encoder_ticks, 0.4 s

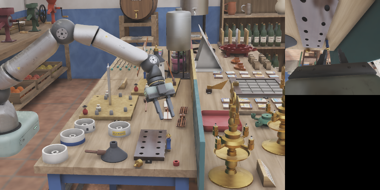R joints -6 46 1 72 -44 53 -81, 741 -38 120, 31 -51 -80, 90 42 9, 35. Torso joints 452. Base. Camera 795 -1416 647, -10 95 -31, 99 10 -3
1976,2575,2059,2870,1545,2655,1121,35,452,0,0,2048

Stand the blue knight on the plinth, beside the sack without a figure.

1989,2587,2018,2933,1462,2567,1100,35,452,0,0,2048
